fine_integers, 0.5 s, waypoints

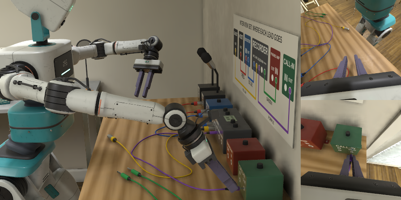R 729 -408 45, 58 8 -81, 13 -99 0, 10. L 376 317 113, -21 -58 -79, -94 34 0, 29. Base. Camera 652 -1472 598, -12 95 -27, 99 12 -4
72916,-40776,4457,-29405,-1971,-9559,1040,37636,31698,11318,14628,-20875,5007,2869,0,0,0

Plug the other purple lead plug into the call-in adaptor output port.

75209,-40461,4414,-29410,-1967,-9578,43,37633,31695,11325,14627,-20875,5010,2869,-23,-3,-8
